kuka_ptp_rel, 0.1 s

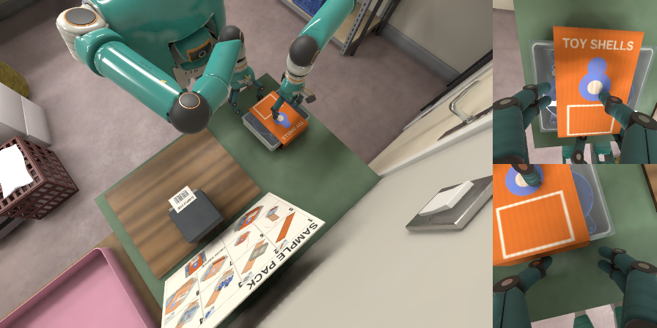R joints 110 16 -90 121 -117 98 50, 327 55 33, 41 -8 -91, -18 -98 1, 69, tips 0 -43 146, 12 43 147, -12 43 146. L joints 88 62 -63 119 -96 84 -14, 436 125 65, 2 -12 -99, 0 -99 12, 71, tips 0 45 145, 12 -44 146, -12 -44 146. Torso joints 413. Base. Camera 690 -235 759, -26 18 -95, 65 76 -4

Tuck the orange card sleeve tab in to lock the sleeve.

R: PTP_REL {A1 -0.11, A2 0.14, A3 0.08, A4 0.15, A5 -0.06, A6 -0.18, A7 0.00}
R: GRIP(70.3)
L: PTP_REL {A1 0.16, A2 -0.16, A3 -0.13, A4 -0.16, A5 0.03, A6 0.29, A7 -0.01}
L: GRIP(68.5)
